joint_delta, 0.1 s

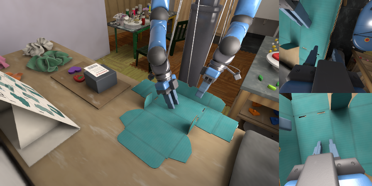R joints -27 17 70 25 -71 -62, 508 96 800, 5 47 -88, 99 -11 0, 26. L joints 0 -21 115 10 -73 -96, 400 179 824, 36 -16 -92, -93 4 -37, 50. Torso joints 731. Base. Camera 1021 245 1286, -65 -41 -64, -54 84 1

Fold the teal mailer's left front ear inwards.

R499506471500515492501 L502505497501497499500 T499 B500500500
